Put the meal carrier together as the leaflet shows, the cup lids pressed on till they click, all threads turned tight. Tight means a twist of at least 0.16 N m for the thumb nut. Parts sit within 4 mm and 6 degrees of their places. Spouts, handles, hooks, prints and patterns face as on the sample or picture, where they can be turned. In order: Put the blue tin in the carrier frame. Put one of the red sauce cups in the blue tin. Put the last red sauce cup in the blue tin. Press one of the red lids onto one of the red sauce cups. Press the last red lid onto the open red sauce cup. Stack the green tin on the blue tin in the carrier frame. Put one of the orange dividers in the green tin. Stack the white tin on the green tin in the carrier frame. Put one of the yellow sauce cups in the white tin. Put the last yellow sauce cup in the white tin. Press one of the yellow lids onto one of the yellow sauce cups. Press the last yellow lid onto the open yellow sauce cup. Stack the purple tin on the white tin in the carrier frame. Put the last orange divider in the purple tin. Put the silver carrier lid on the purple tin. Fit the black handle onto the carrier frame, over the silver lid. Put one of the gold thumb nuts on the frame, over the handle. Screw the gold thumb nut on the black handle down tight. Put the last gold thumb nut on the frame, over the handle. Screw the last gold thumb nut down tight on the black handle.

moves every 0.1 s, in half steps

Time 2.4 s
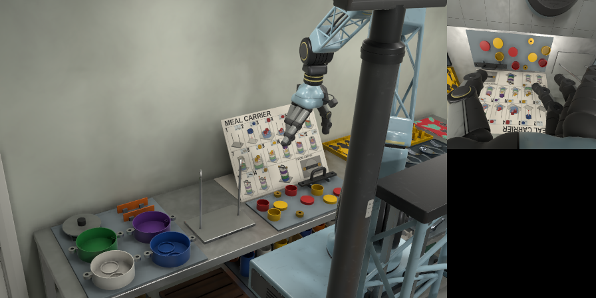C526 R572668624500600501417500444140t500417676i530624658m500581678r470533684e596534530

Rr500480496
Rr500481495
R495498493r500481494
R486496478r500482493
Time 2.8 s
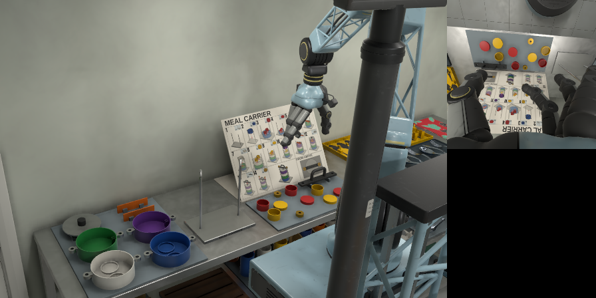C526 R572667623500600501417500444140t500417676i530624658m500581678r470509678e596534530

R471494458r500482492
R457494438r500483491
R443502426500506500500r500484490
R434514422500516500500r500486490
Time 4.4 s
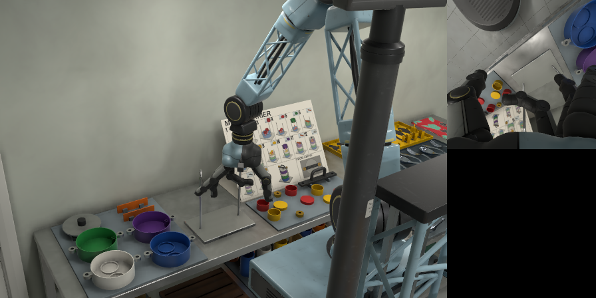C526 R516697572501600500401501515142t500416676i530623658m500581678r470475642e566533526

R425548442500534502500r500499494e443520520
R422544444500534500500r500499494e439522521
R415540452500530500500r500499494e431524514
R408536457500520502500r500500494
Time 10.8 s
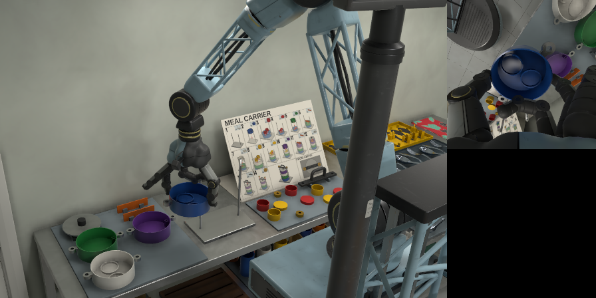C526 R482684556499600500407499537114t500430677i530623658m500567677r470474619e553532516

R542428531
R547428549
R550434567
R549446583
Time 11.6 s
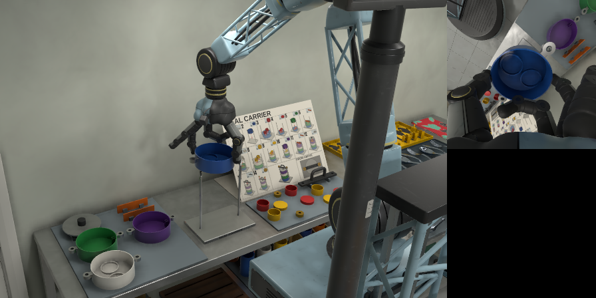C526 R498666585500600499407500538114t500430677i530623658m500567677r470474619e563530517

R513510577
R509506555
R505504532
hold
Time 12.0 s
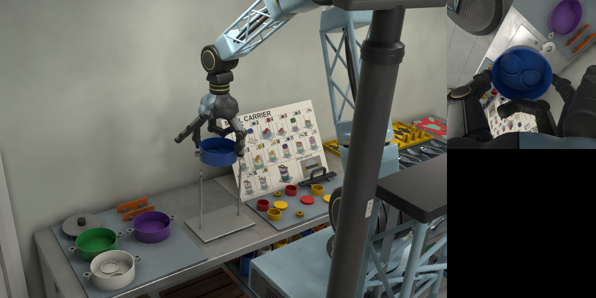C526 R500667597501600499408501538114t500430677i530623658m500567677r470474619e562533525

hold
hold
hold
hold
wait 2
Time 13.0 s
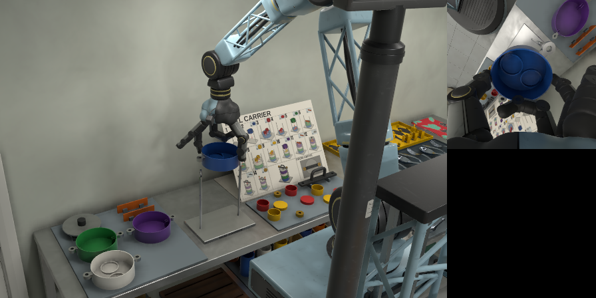C526 R502672596502600499407502537114t500430677i530623658m500567677r470474619e561534526

R504544497e494512525
R500532498
R500518500
R502512500
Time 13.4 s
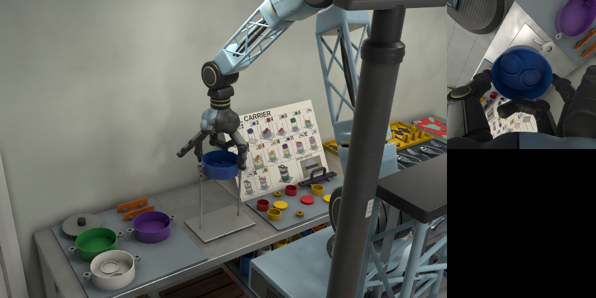C526 R502679596502600499407503536114t500430677i530623658m500567677r470474619e560536530

R502508500
R502508500
R500508500
R500508500
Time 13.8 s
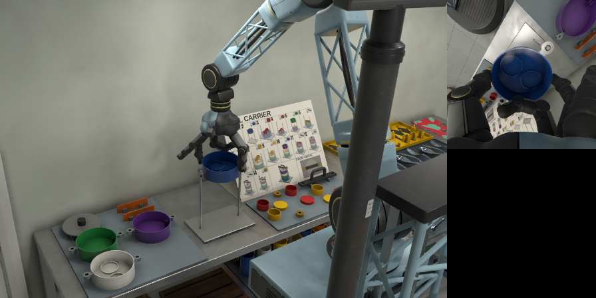C526 R502681596503600499407503536114t500430677i530623658m500567677r470474619e560536531

hold
hold
R500500500
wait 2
R500480500
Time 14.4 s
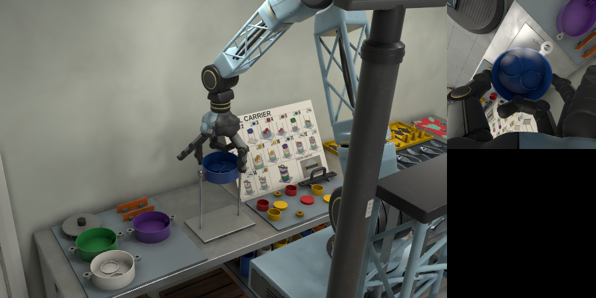C526 R502681596503600499407503536114t500430677i530623658m500567677r470474619e560537531

R500462500
R500444502
R503442506
R503454518500502502500
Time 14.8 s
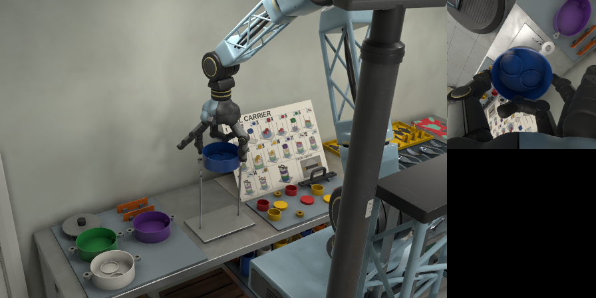C526 R502670596502600500407502536114t500430677i530623658m500567677r470474619e562534527

R506470523501504506500
R505488517
hold
hold
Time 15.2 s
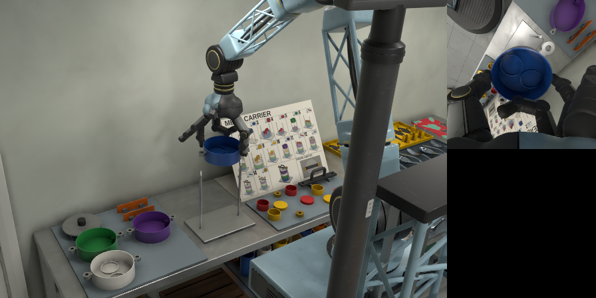C526 R503668599500600500407500538114t500430677i530623658m500567677r470474619e564533526

hold
hold
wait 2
R498506490496500499500
R497516480491500497500
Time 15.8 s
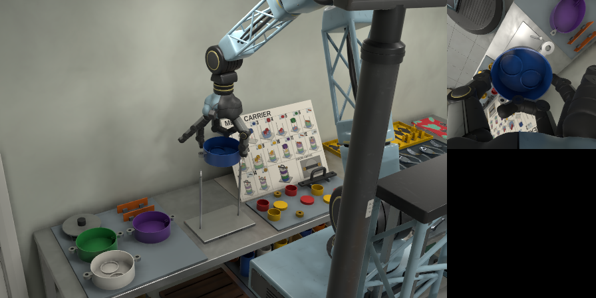C526 R503669598500600498407501538114t500430677i530623658m500567677r470474619e564533526

R497532480492500499500
R498542488494500499500
R501542494
R499534496
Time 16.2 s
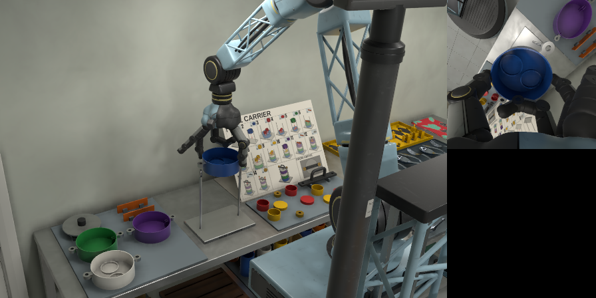C526 R502677596501600494407503538114t500430677i530623658m500567677r470474619e562536531

R500522498
R500512500
R502508502
R500508500
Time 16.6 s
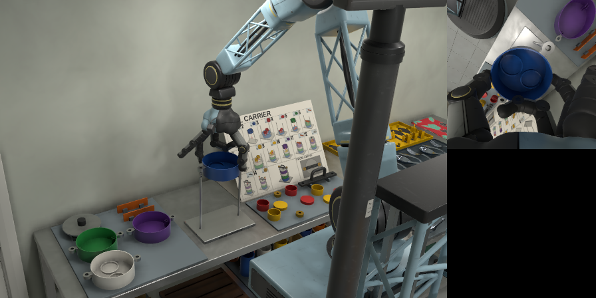C526 R502680596501600494407503538114t500430677i530623658m500567677r470474619e561537533

R500508500
R500508500
hold
hold
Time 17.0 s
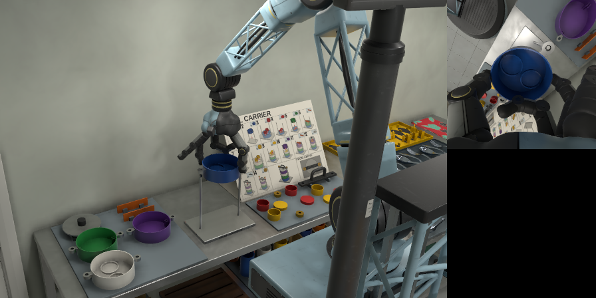C526 R502681596501600494407503538114t500430677i530623658m500567677r470474619e560537534

hold
R500514500
R500532500
R500556500
R500568498
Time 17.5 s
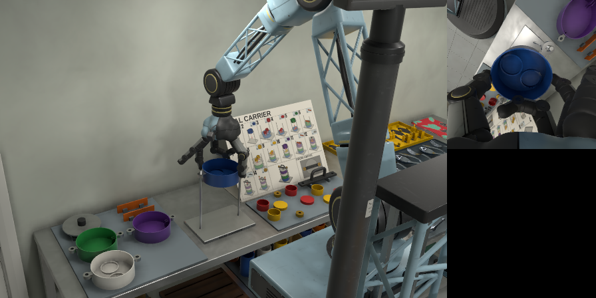C526 R502687596501600494407503538114t500430677i530623658m500567677r470474619e559540537

R500578498
R500578500
R502578500502500502500
R502580500
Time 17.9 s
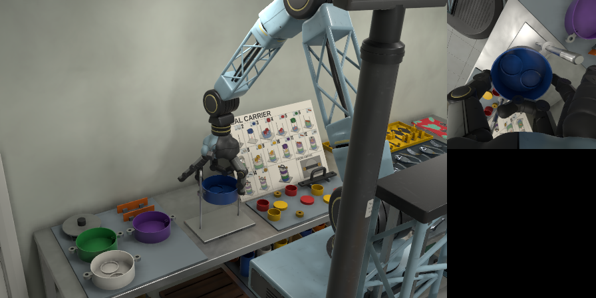C526 R502703596501600494407503538114t500430677i530623658m500567677r470474619e554546545

R500580498
R500578500
R500572500
R502564500
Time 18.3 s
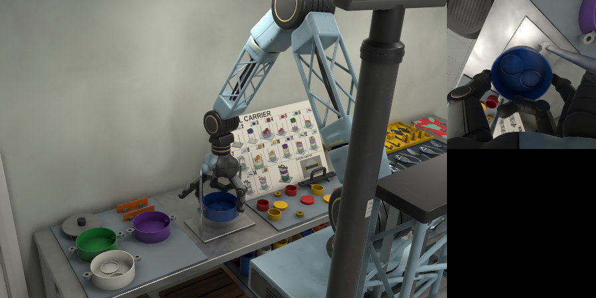C526 R502719596501600495407503538114t500430677i530623658m500567677r470474619e548554554

R500546498
R500530498
R500516500
R502510500
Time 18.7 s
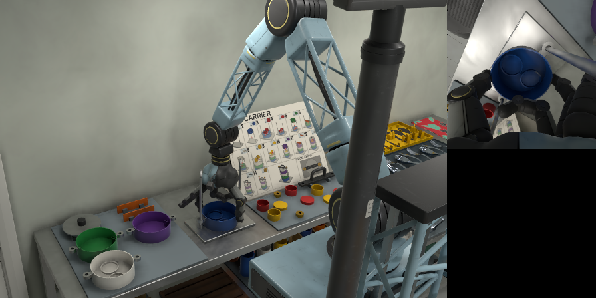C526 R502726596501600495407502538114t500430677i530623658m500567677r470474619e545559557

R502506500
hold
hold
R500502500t500487499i500501499m500509500
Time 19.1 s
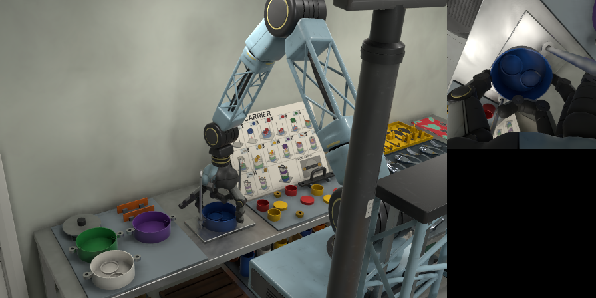C526 R502727596501600495407502538114t500429677i530624658m500567677r470474619e545559558

Rt500485497m500511499
Rt500482496m500513499
Rt500487497i500502498
Rt500497500m500503501
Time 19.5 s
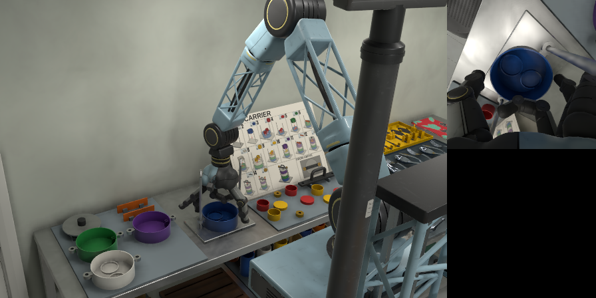C526 R502727596501600495407502538145t500411674i530623659m500580677r470474619e545559558

Rt500504501m500500501
Rt500507501
Rt500507501i500503497
Rt500505501
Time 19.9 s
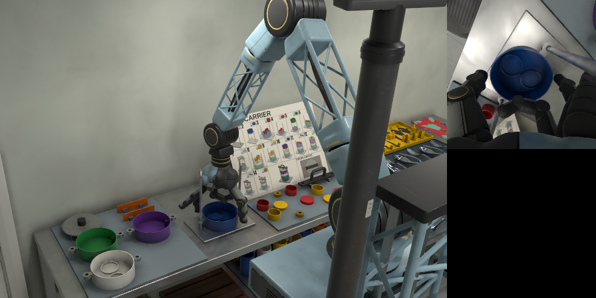C526 R502727596501600495407502538138t500418676i530623659m500579678r470474619e545559558

Rm500499500
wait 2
R500482500
R500460500
R495436505
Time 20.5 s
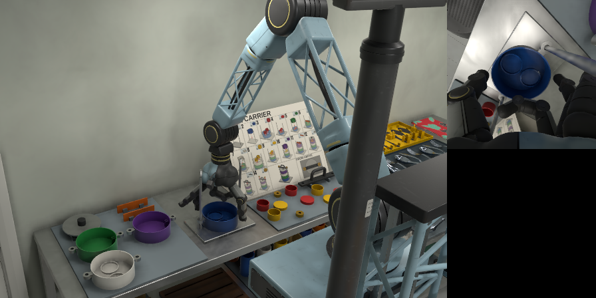C526 R502724596501600495407502538135t500420676i530623659m500579678r470474619e546557556

R488422510
R478418516
R475418522
R489422532502502500500
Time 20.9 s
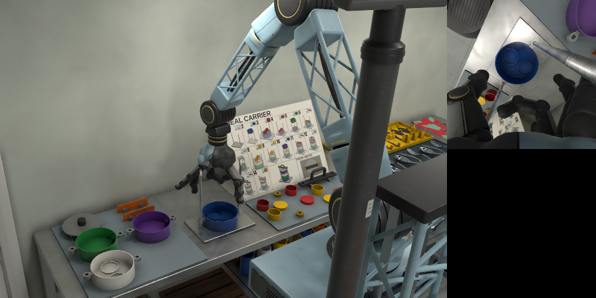C526 R499708598500600496407502538135t500420676i530623659m500579678r470474619e550550549

R513426542504504501500
R543430552509506503500
R567438558511508502500
R579456560513508504500
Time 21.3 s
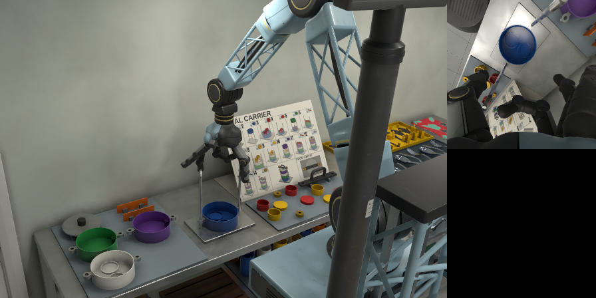C526 R505694608499600501409499541135t500420676i530623659m500579678r470474619e558544543

R582476555513508504500
R581512545509506503500
R575548534
R565582524
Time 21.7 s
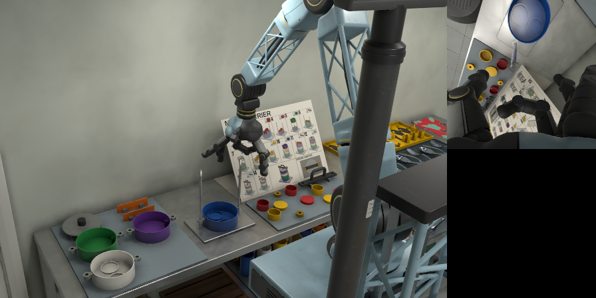C526 R521695618497600507411494545135t500420676i530623659m500579678r470474619e565543544

R558594517
R550594510
R542586507
R529568505
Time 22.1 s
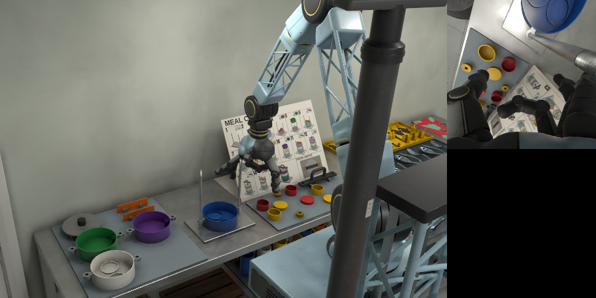C526 R532713621497600506411495544135t500420676i530623659m500579678r470474619e566551556

R516548501
R504524499
hold
hold
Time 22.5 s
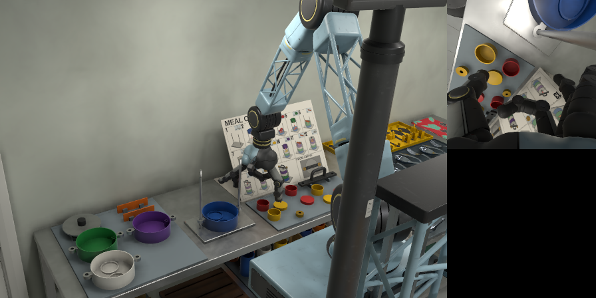C526 R534720621497600507411495545135t500420676i530623659m500579678r470474619e565554560

hold
hold
Rt500521502m500484503
Rt500534503m500480503
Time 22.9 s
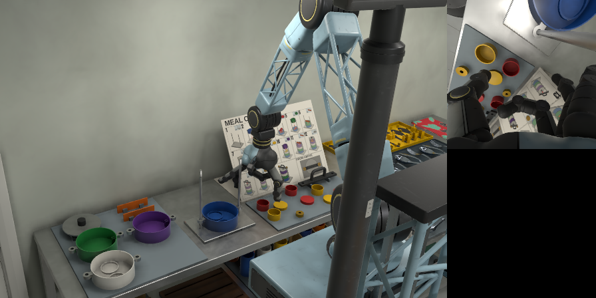C526 R534720621497600507411495545117t500430678i530623659m500570679r470474619e565554560

Rt500534502m500480502
Rt500533499m500480501
Rt500529498m500480500
Rt500526497m500481499
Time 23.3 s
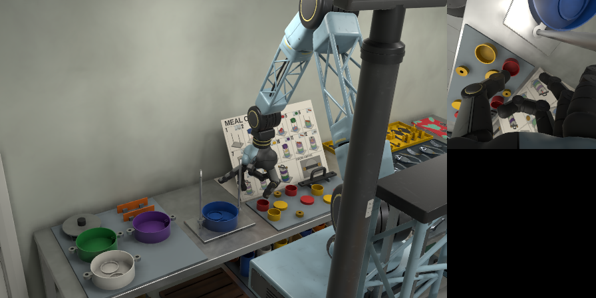C526 R534720621497600507411495545053t500468678i530623659m500545681r470474619e565554560

Rm500483499
Rm500485499
Rt500504499m500486499
Rm500486499
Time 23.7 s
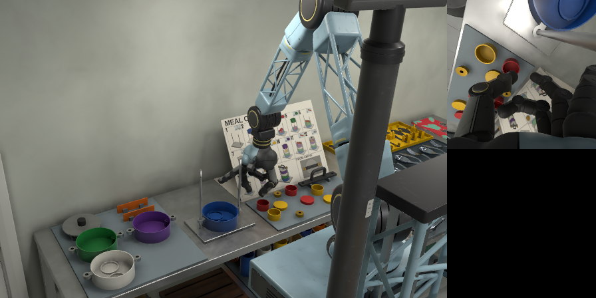C526 R534720621497600507411495545022t500481676i530623659m500526679r470474619e565554560

Rm500488499
Rm500492499
hold
R500506500i500503498
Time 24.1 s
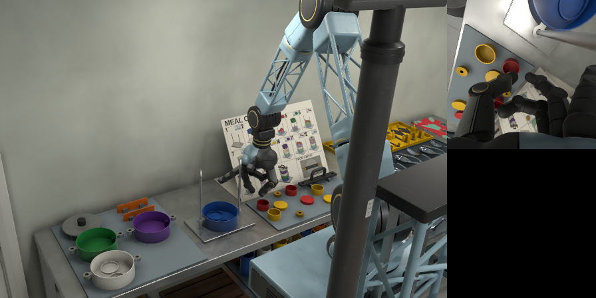C526 R534720621497600507411495545013t500481676i530623659m500517678r470474619e565554560

R502516502
R502530502i500502498
R503542504i500499501
R502544502
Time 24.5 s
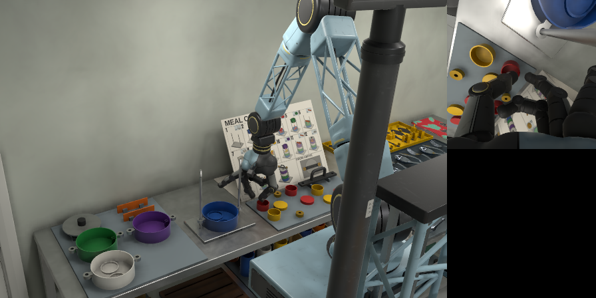C526 R534726621498600507411495545012t500481676i530624657m500517678r470474619e564558563

R500536502
R500520500
R500508498
hold
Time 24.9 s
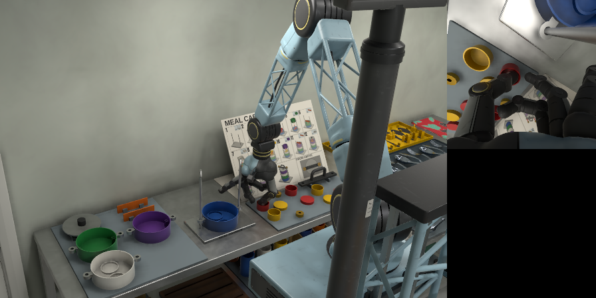C526 R534730621498600507411495545012t500481676i530623658m500517678r470474619e563561566

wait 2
Rt500506500m500495499
hold
Rm500495499
Rm500495499
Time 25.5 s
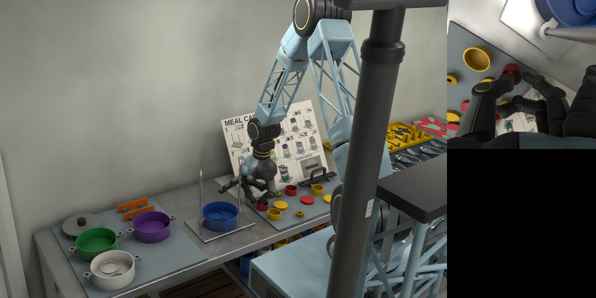C526 R534730621497600507411495545003t500486676i530623658m500512678r470474619e563561566

hold
Rt500502500m500495499
Rm500494499
Rt500504499m500493498
hold
Rt500505498m500495498
Rt500506497m500496498
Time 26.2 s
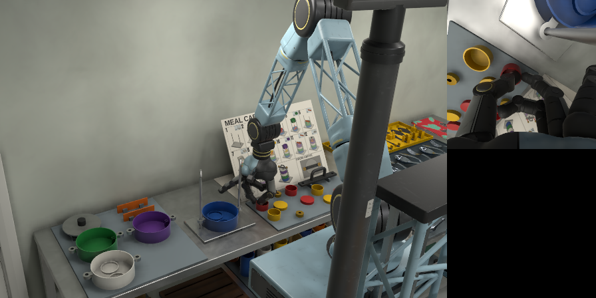C526 R534730621497600507411495545000t500487676i530623658m500509678r470474619e563561566

hold
hold
R498482502
R498460502
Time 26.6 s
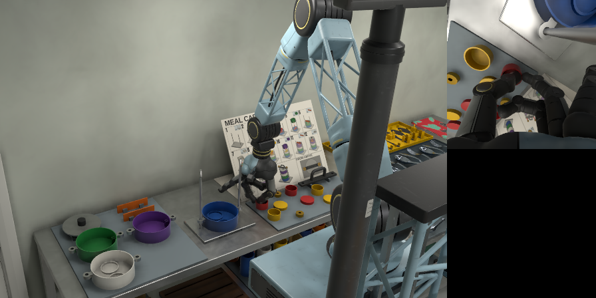C526 R534728622497600507411495545000t500488675i530623658m500510678r470474619e563560565

R493436509
R491426516
R484422527
R479424532
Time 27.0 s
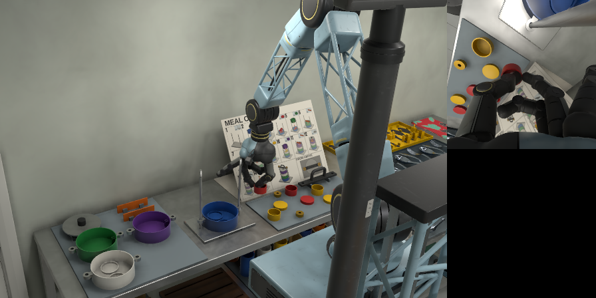C526 R532713625497600507411495544000t500488675i530623658m500510678r470474619e566553559

R477424532
R475424533e510480478
R470424525e506480477
R464428516500502500500e498480474
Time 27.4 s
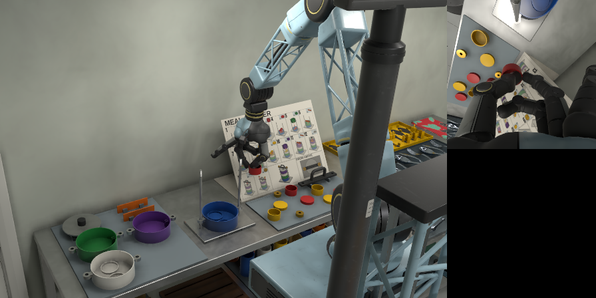C526 R526698631497600507411495545000t500488675i530623658m500510678r470474619e567549554

R458438501502510500500e487480470
R455452487502520502500e478480467
R450466468503530504500
R443474453503538504500
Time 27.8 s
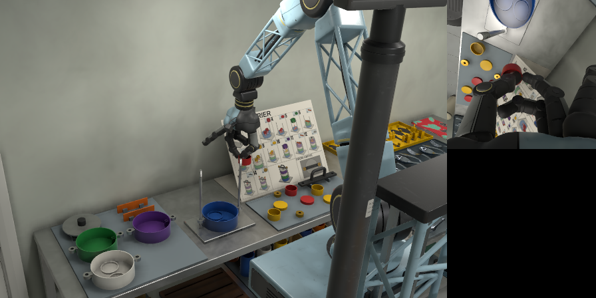C526 R517689627497600509419492558000t500488675i530623658m500510678r470474619e564545547

R437480442503540504500
R437486438503540504500
R447498440503538504500
R458508444504534501500
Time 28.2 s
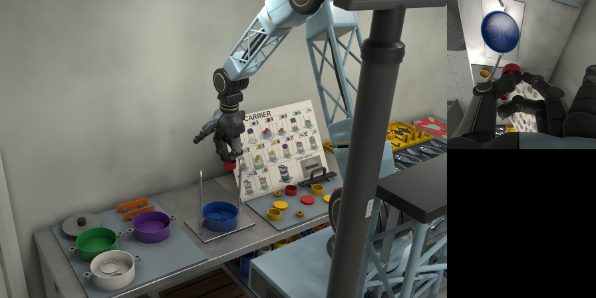C526 R505687615497599512438489578000t500488675i530623658m500510678r470474619e555541537

R469520448502524502500
R478532451502512502500
R488550453
R496566454500502500500
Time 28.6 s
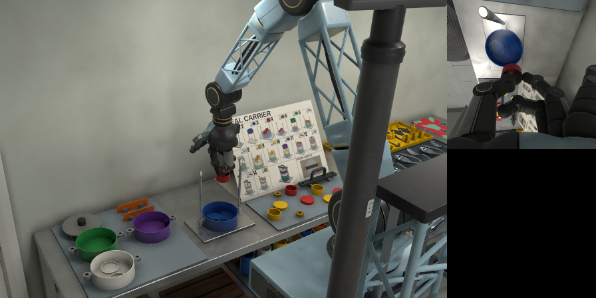C526 R501695605498599514445487582000t500488675i530623658m500510678r470474619e549540533

R503574455
R507574458
R507572460
R508566464
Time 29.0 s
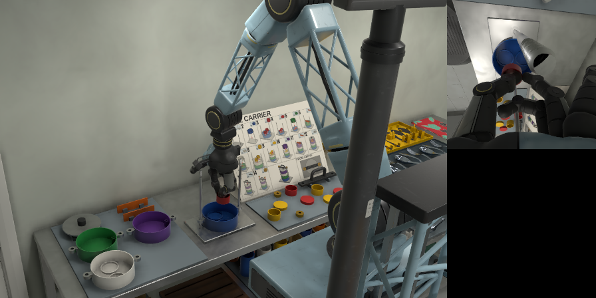C526 R502710597498599513445488583000t500488675i530623658m500510678r470474619e543544536

R507552472
R505534483
R502518489
hold
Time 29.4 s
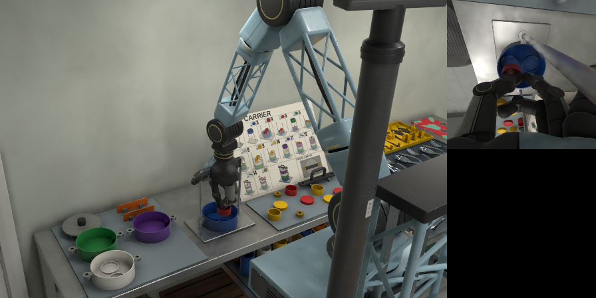C526 R503716594498599513445488583000t500488675i530623658m500510678r470474619e539547539

hold
hold
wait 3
R502512498502500502500
R503526495505500503500
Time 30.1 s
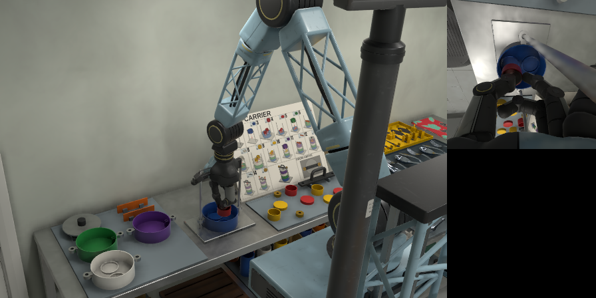C526 R503717594497599514445487583000t500488675i530623658m500510678r470474619e539548539

R505540495507500503500
R506544497507500503500
R504536497
R500522500
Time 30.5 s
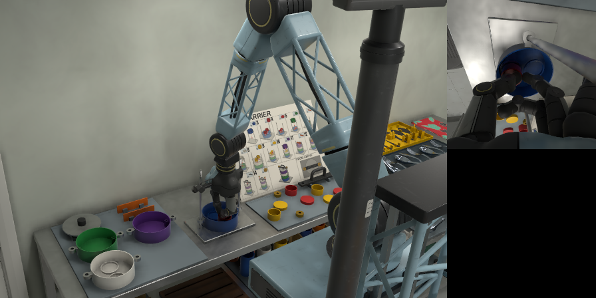C526 R504725593495598517445483582000t500488675i530623658m500510678r470474619e533552541

R500512500
R500510500
R500510500
R500510500
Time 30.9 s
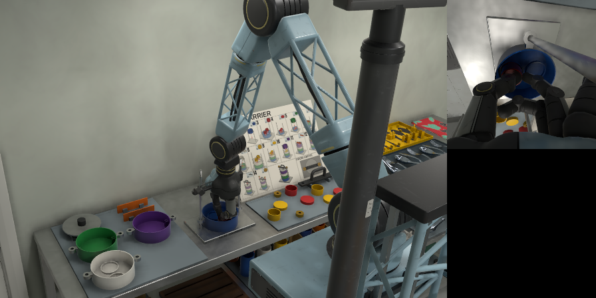C526 R504727593495598517445483582000t500488675i530623658m500510678r470474619e532553542

hold
hold
R500500500
hold
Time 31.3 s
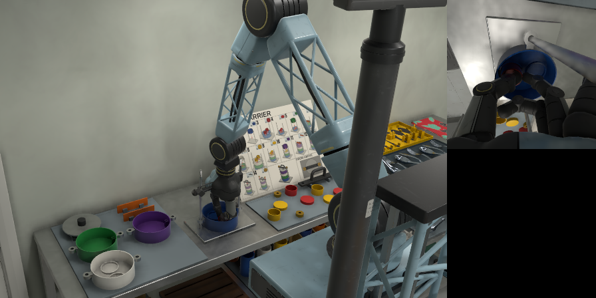C526 R504728593495598517445483582000t500488675i530623658m500510678r470474619e531554543

hold
Rt500496499m500503500
hold
Rt500496499m500503500
